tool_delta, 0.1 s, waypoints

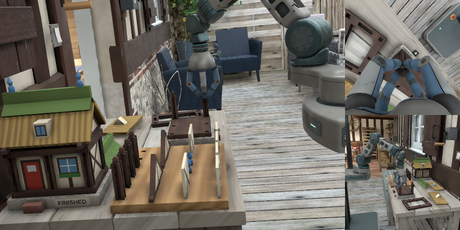R 90 323 1504, 1 100 -1, -6 -1 -100, 14, tips 0 -16 157, 16 0 157, 0 17 157, -17 0 156. Base. Camera 460, -2 25 97, 100 10 0

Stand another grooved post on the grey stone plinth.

R500500502500500500486t500514493i477499487m502479488r519499489 B500500500
